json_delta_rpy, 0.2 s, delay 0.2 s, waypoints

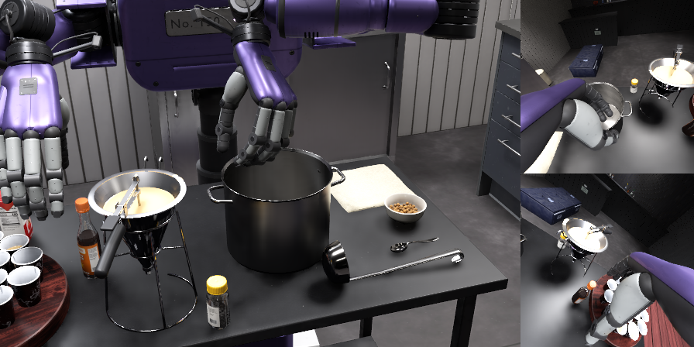R 676 -388 218, 0 0 -100, 100 0 0, 168, tips 26 -19 216, 37 182 218, 7 183 219, -22 184 213, -49 181 180. L 602 -8 217, 11 -41 -90, -84 -53 14, 42, tips 27 -47 217, 36 -116 219, 7 -114 219, -22 -115 213, -48 -119 191. Camera 1895 -143 864, -87 13 -48, 16 99 -2

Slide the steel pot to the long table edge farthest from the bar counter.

{"right": {"position": {"x": 0.0, "y": 0.4, "z": 1.1}, "rotation": {"roll": 0.0, "pitch": -0.1, "yaw": 0.0}}, "left": {"position": {"x": -0.6, "y": -0.2, "z": -44.1}, "rotation": {"roll": 0.0, "pitch": 0.0, "yaw": -0.3}, "grip": 0.18, "thumb": {"thumb_x": -1.0, "thumb_y": -4.9, "thumb_z": 0.0}, "index": {"index_x": 0.0, "index_y": 6.2, "index_z": 0.0}, "middle": {"middle_x": 0.0, "middle_y": 7.9, "middle_z": 0.0}, "ring": {"ring_x": 0.0, "ring_y": 7.9, "ring_z": 0.0}, "little": {"little_x": 0.0, "little_y": 7.8, "little_z": 0.0}}}
